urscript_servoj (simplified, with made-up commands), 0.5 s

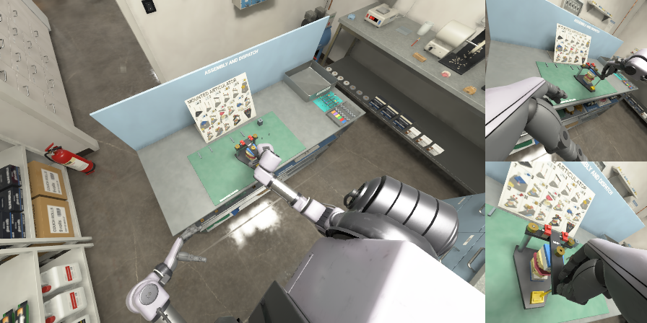R joints -14 9 104 -23 -65 51, 382 -394 164, -1 -6 -100, 73 -68 3, 7, tips 15 36 124, 21 56 125, 5 59 125, -12 43 56, -28 40 51. L joints -14 6 120 60 -90 8, 298 94 244, -50 -67 -55, -86 47 21, 96, tips 15 12 123, 26 -105 124, 5 -106 125, -16 -106 122, -40 -102 103. Torso joints 752. Base. Head -48 66. Camera 200 -44 962, 27 -30 -91, -74 -67 0
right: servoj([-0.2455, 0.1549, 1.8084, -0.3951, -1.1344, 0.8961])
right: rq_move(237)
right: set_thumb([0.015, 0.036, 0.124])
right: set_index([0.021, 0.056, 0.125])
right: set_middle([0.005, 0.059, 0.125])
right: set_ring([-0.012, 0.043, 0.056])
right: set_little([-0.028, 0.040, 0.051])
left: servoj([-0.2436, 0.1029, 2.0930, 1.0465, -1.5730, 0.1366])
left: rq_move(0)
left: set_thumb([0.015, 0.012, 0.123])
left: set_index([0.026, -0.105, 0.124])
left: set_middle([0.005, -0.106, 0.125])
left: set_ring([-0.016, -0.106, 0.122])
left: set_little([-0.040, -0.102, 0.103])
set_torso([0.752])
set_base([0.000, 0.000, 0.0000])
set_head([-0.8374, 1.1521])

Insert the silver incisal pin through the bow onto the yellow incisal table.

right: servoj([-0.2477, 0.1641, 1.8003, -0.3756, -1.1221, 0.9051])
right: rq_move(255)
right: set_thumb([0.016, 0.051, 0.119])
right: set_index([0.021, 0.049, 0.122])
right: set_middle([0.005, 0.049, 0.120])
right: set_ring([-0.012, 0.042, 0.056])
right: set_little([-0.027, 0.039, 0.051])
